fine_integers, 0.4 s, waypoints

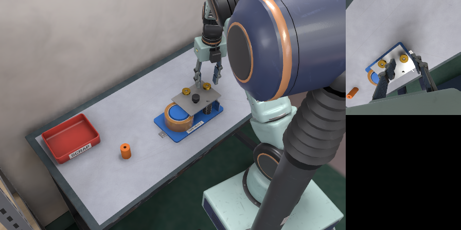R 499 -101 106, 0 1 -100, -17 -98 -1, 55. Base. Camera -235 428 997, 56 -30 -77, -47 -88 0
49882,-10139,10621,-31220,2746,-65,5471,0,0,0

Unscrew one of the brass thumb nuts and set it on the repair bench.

49869,-10204,9021,-31216,2795,-98,3726,-11,-4,0
